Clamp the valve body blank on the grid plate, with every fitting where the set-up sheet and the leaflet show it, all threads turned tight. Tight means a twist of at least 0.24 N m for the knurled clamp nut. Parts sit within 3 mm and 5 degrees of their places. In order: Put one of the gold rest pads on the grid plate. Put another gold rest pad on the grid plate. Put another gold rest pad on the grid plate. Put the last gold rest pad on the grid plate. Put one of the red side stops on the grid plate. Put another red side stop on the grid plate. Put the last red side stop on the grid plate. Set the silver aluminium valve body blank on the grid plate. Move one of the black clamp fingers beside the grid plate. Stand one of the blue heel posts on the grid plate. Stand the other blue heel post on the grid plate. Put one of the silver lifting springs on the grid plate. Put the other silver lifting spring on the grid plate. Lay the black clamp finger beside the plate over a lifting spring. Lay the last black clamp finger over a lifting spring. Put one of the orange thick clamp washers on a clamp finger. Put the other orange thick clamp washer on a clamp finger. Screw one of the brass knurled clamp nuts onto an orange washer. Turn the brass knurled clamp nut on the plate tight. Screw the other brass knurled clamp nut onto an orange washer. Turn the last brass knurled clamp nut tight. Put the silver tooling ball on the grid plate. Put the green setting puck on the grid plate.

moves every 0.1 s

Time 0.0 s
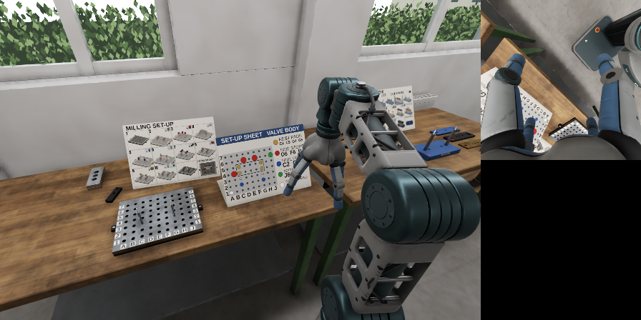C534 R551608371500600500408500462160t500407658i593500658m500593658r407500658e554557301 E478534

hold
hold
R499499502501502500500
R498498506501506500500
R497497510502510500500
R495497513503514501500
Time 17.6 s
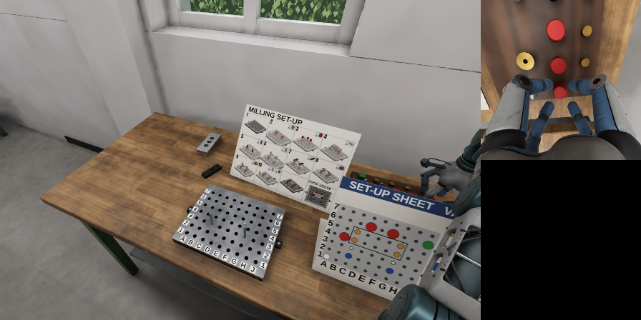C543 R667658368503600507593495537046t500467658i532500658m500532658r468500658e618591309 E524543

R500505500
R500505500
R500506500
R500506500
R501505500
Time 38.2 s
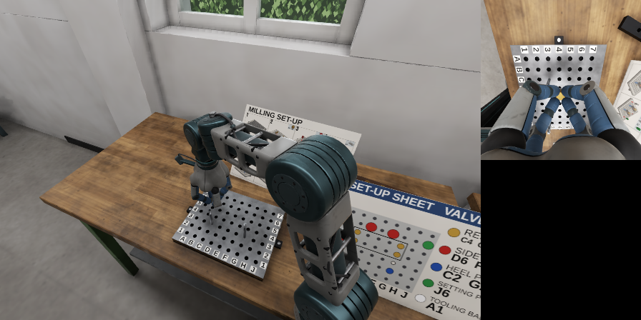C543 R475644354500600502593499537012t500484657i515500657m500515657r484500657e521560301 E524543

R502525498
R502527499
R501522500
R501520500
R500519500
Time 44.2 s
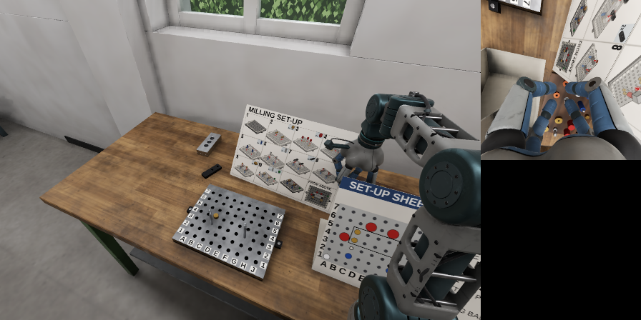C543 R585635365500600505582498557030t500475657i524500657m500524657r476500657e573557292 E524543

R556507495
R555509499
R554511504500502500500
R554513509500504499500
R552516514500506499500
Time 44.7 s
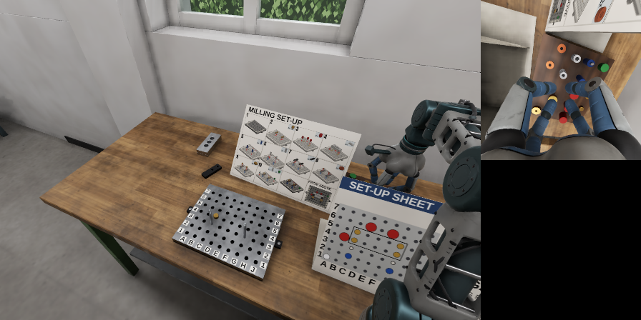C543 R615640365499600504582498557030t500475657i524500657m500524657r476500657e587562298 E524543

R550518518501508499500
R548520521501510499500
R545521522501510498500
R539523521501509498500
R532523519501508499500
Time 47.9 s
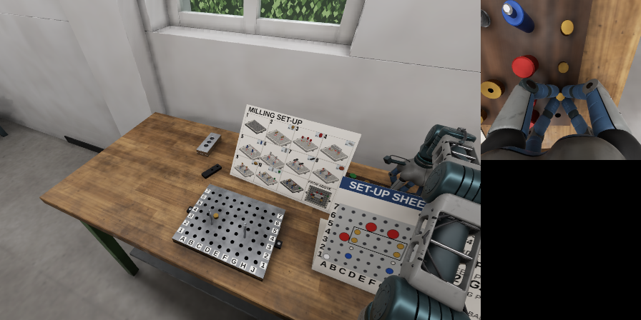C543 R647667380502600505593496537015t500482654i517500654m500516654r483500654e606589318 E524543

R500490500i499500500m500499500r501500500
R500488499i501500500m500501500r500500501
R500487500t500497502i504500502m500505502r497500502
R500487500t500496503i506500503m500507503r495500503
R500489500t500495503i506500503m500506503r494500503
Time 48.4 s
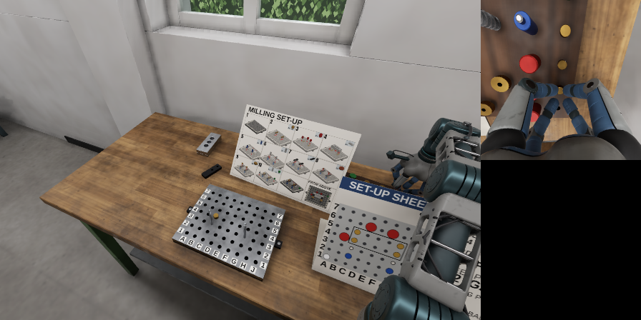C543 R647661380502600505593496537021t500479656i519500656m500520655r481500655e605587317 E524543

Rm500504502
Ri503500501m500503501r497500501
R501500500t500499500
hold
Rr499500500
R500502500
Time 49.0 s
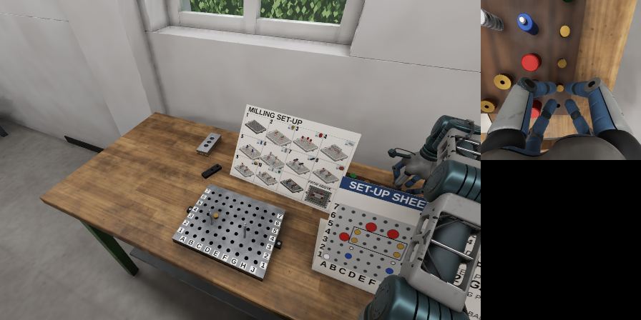C543 R647659380502600505593496537030t500476657i524500658m500524657r476500657e606587317 E524543

R500507500
R499513500
R499515500
R500514500
R500510500
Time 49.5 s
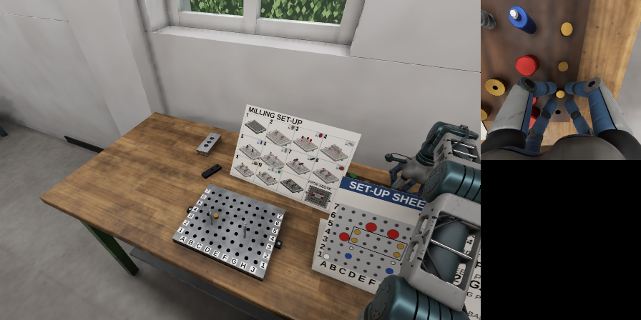C543 R647665380502600505593496537030t500476657i524500658m500524657r476500657e606589318 E524543

R500506500
hold
hold
R500502500
Rt500504500i495500500m500495500r504500500
hold
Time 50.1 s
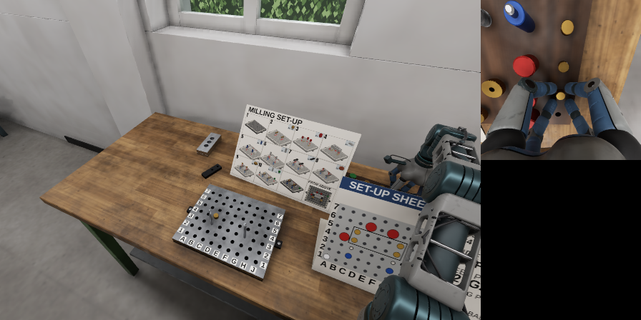C543 R647666380502600505593496537026t500478657i522500658m500522657r477500657e606589318 E524543

Rt500504500i495500500m500495500r504500500
Rt500504500i495500500m500495500r504500500
Rt500504500i495500500m500495500r504500500
Rt500504500i495500500m500495500r504500500
R500502500t500500501i499500500m500499500r504500501
Rt500502499i495500498m500495498r503500499
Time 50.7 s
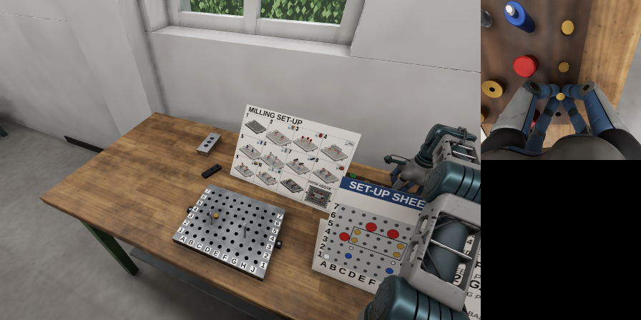C543 R647666380502600505593496537016t500482658i517500658m500517658r483500658e606589318 E524543

Rt500506496i488500493m500488493r510500494
Rt500511494i481500489m500482490r516500491
Rt500511494i481500489m500482490r516500491
Ri482500490
hold
Rt500510495
hold
R499500501
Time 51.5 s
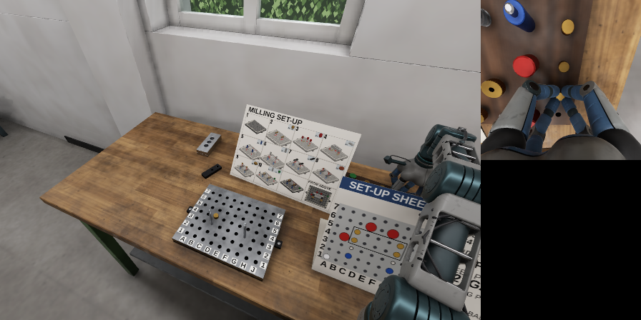C543 R647667380502600505593496537012t500484656i515500657m500515657r484500656e606589318 E524543

R499495501
R499489500
R499485499500499500500
R497483498500498500500
R489482494500496500500
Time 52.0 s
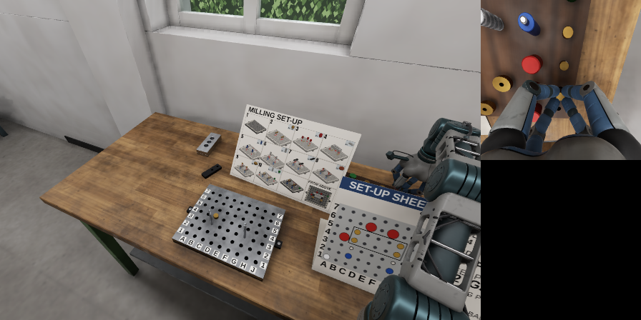C543 R646660379502600505592496539012t500484656i515500657m500515657r484500656e605587317 E524543

R481480489500493500500
R471477483500489500500
R463475481500487500500
R456474480500486500500
R453474481499487501500
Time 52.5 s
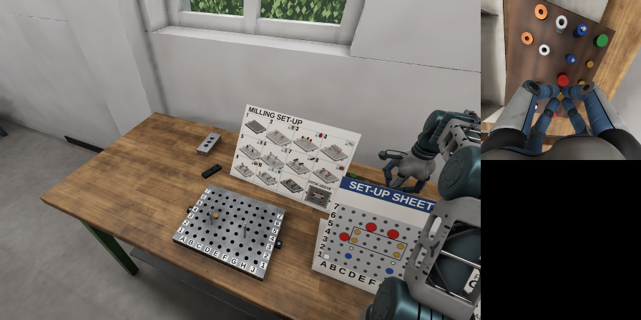C543 R627648370502600507582495558012t500484656i515500657m500515657r484500656e594569306 E524543

R452476483499489501500
R450479486499491501500
R448481491499493500500
R446482496
R445485501499500501500
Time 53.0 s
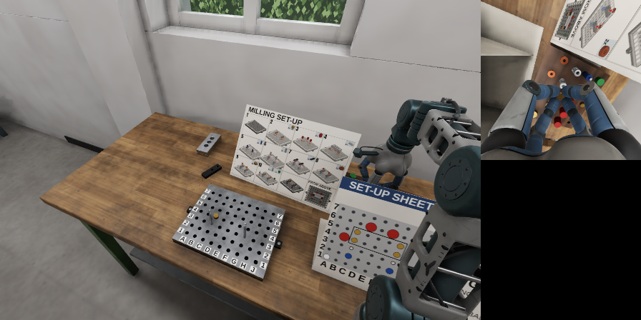C543 R600637365501600506574495567012t500484656i515500657m500515657r484500656e579558294 E524543

R445488505499503501500
R445492508499506501500e480497500
R445495509500508501500
R445497509500510501500
R445499508499511500500
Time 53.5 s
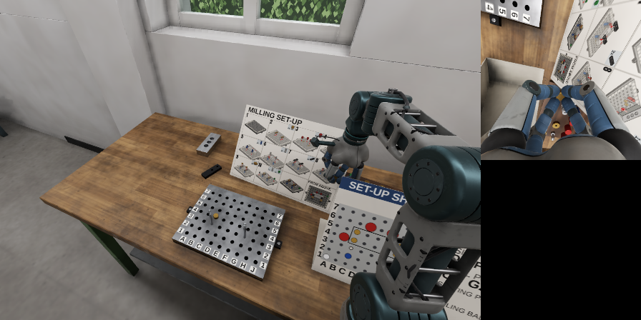C543 R570634369501600506583496556012t500484656i515500657m500515657r484500656e567557294 E524543

R444501507499510500500
R444503504500509501500
R445505501500509501500
R445507500500509501500
R445509498500507501500
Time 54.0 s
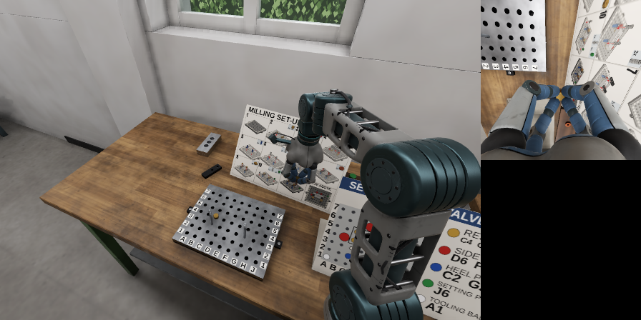C543 R541636370501600505591497541012t500484656i515500657m500515657r484500656e554557297 E524543

R445510496500506501500
R446512494499505500500
R446513494499503500500
R447514493500502501500
R447515492
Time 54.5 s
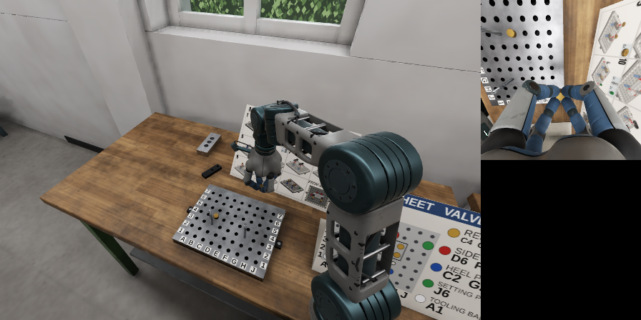C543 R512644367501600503594498534012t500484656i515500657m500515657r484500656e540558301 E524543

R448517491
R448518491499499500500
R452518492
R458517492500498500500
R465516493
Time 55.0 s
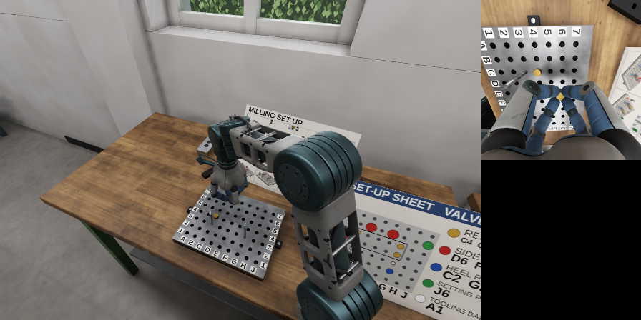C543 R486653362502600503593498536012t500484656i515500657m500515657r484500656e524561305 E524543

R472514494500499501500
R481513496500499501500
R489513498
R495512499
R499510499
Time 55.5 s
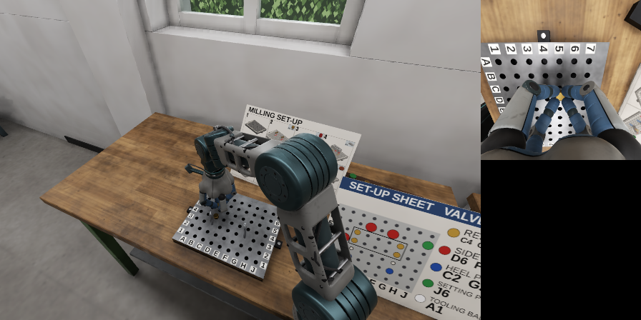C543 R478660361501600502593498537012t500484656i515500657m500515657r484500656e518564307 E524543

R500506500
hold
hold
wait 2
R501501499
R501502499
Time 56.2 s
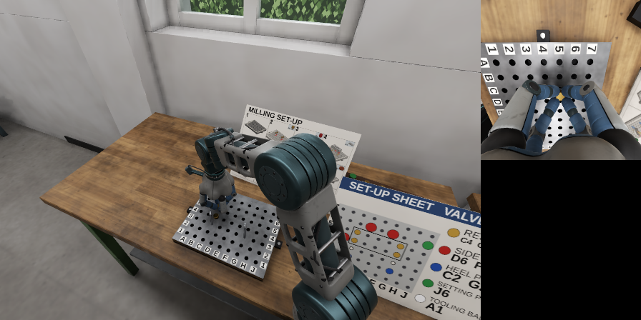C543 R479662361501600503593498537012t500484656i515500657m500515657r484500656e517565308 E524543

R501503499
R500504500
R500504500
R500504500
R500504500
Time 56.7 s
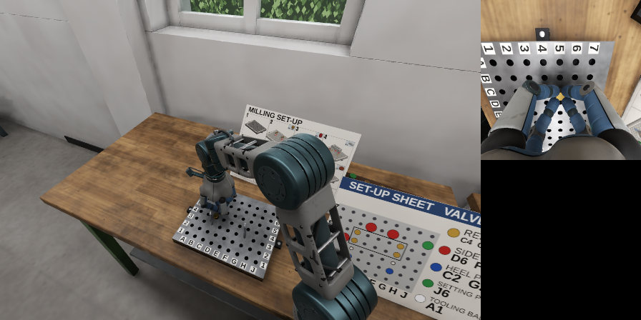C543 R479664361501600503593498537012t500484656i515500657m500515657r484500656e517565308 E524543

R500504500t500509496i482499490r516499491
R500504500
R500504499
hold
R500501500
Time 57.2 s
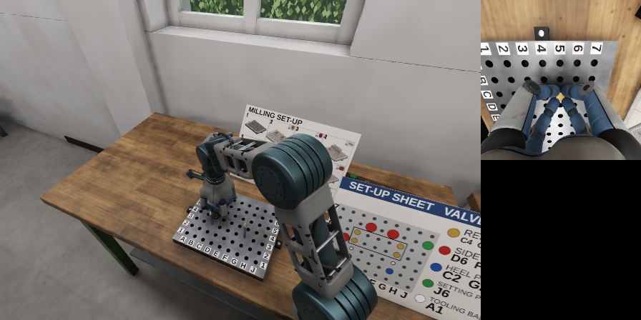C543 R479666361501600503593498537012t500484656i515500657m500515657r484500656e516566309 E524543

hold
hold
Rt500507497i486499493m500487493r512499494
Rt500502499i495500498m500495498r504500498
Rt500499500i501500500m500501500r499500500
Rt500497500i503500500m500503500r497500500
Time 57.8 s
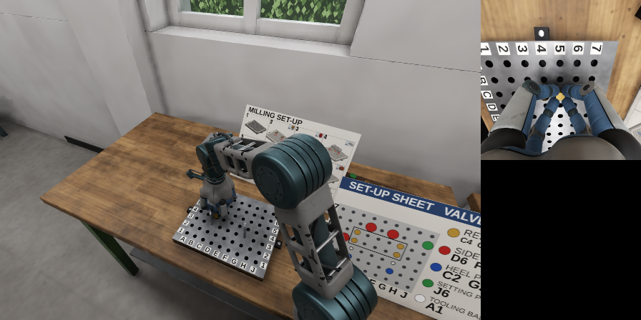C543 R479666361501600503593498537014t500483657i516500658m500516657r483500657e516566309 E524543

Rt500496500i504500500m500504500r496500500
hold
Rt500499500i502500500
Rr499500500
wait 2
R501499500
R501493500
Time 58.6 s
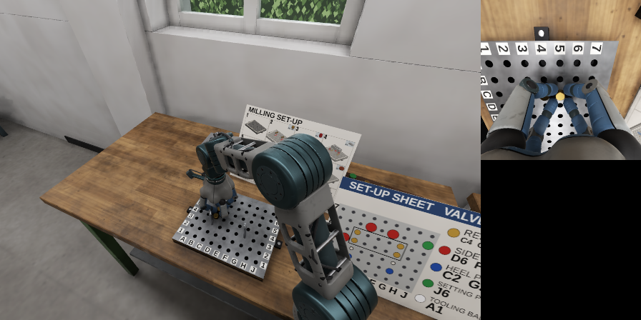C543 R479665361501600503593498537021t500480657i520500658m500520657r479500657e516566309 E524543

R501488500t500499500i503500500m500502500
R504487500500498500500
R509488502499497500500t500496501i504500500m500504500r497500501
R519488504499495500500i503500500
R529487506499493500500
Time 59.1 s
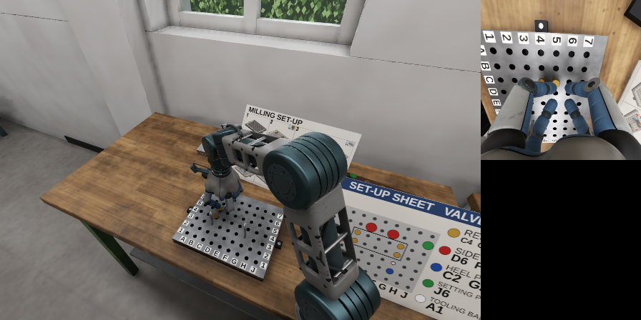C543 R485659362501600502591499542029t500476658i524500658m500524657r477500657e521563307 E524543

R539485507499490500500
R546484508499489500500r499500500
R550484508499489500500e534495497
R551484508499490500500
R552484507499491500500
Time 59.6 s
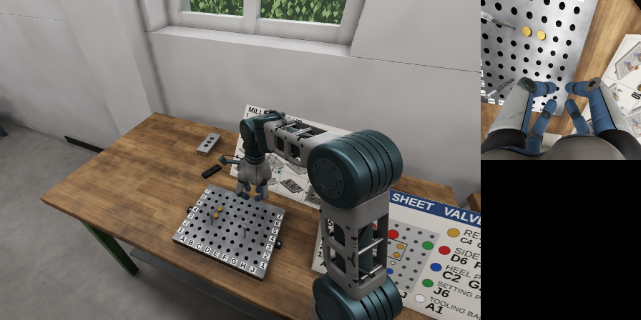C543 R510650366500600501581500559030t500476658i524500658m500524657r476500657e537560305 E524543

R552485506499492500500
R553486505499494500500
R553486505500495500500
R553486503501496500500
R552487502
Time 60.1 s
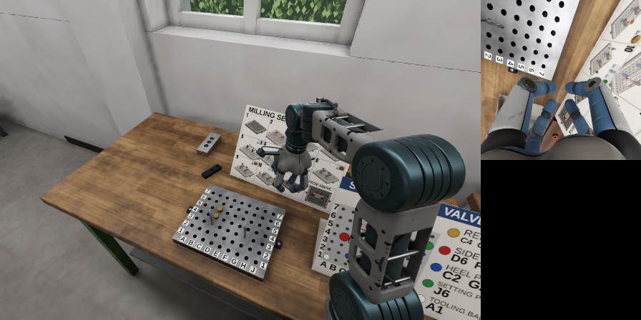C543 R538642369499600501574500567030t500476658i524500658m500524657r476500657e552558300 E524543

R553488500501500499500
R553488499502501499500
R553489498502502500500
R554490496502503500500
R554492495502504500500
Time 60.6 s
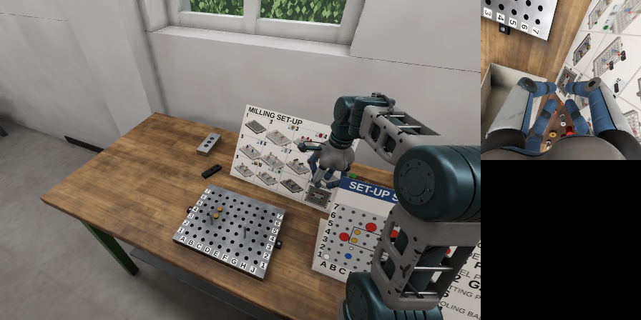C543 R567637367499600505576498565030t500476658i524500658m500524657r476500657e564557294 E524543

R553493493502505499500
R553495493502507499500
R553498493502509499500
R554502495502509500500
R554506498501509500500
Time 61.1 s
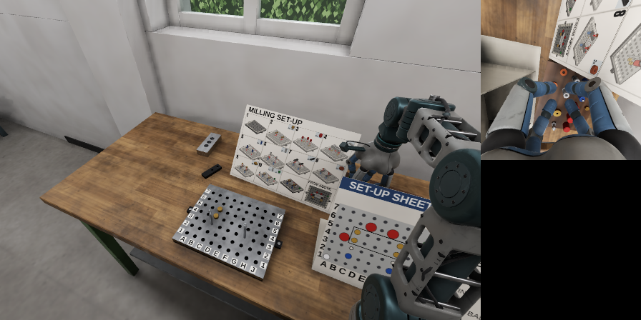C543 R596636364500600508584495553030t500476658i524500658m500524657r476500657e574557291 E524543

R552511505500509500500
R549515512500508500500
R546519519499507500500
R543522524498506500500
R539525528497505500500
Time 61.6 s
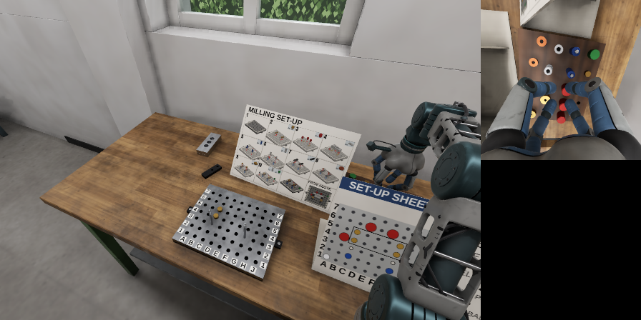C543 R621645373500600505591498542030t500476658i524500658m500524657r476500657e588565304 E524543

R535526530497504500500
R529525528498503500500
R523524525498502499500
R516522519498502499500
R510520514
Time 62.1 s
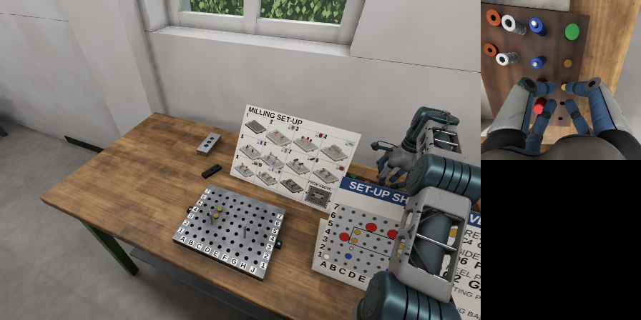C543 R634658385500600499593501537030t500476658i524500658m500524657r476500657e598587322 E524543

R504516508
R501511503
R500506501
hold
R500500500
